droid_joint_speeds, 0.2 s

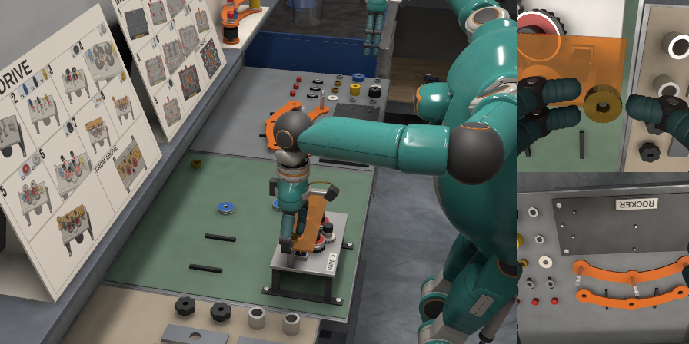R joints 80 92 -39 126 -64 105 149, 321 -296 253, 0 0 -100, -1 100 0, 126, tips 0 -75 146, 12 74 147, -12 74 147. L joints 72 101 -65 102 -77 83 108, 396 477 130, -1 0 -100, 0 100 0, 31, tips 0 25 129, 12 -23 130, -12 -23 131. Torso joints 477. Base. Camera 216 1522 919, 20 -83 -52, -97 -23 0

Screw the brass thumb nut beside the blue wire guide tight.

[0.00, 0.00, 0.00, 0.00, 0.00, 0.00, 0.00, 0.00, 0.000, 0.000, 0.000, 0.000, 0.000, 0.000, 0.000, 0.000, 0.000, -0.02, -0.02, 0.03, 0.00, -0.03, 0.04, 2.15, 0.75, 0.000, 0.000, 0.000, 0.000, 0.000, 0.000, 0.000, 0.000, 0.000, 0.000, 0.000, 0.000, 0.00]
